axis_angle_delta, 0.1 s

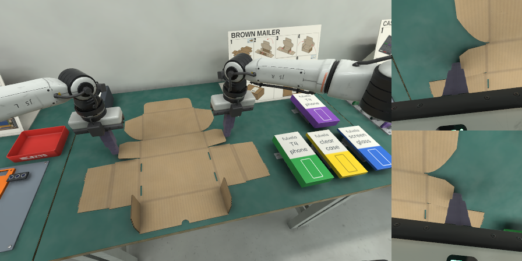R 564 -183 28, 1 -1 -100, 6 -100 1, 0. L 537 217 28, 0 1 -100, 7 -100 -1, 0. Base. Camera 148 -11 519, 67 -9 -74, -13 -99 0

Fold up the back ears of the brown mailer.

right position: -0.1 1.2 1.9; rotation: 0.99 0.00 0.12 0.6; gripper: 0.0
left position: 0.1 -1.1 1.9; rotation: -0.99 0.12 -0.11 0.6; gripper: 0.0
base: 0.0 0.0 0.0
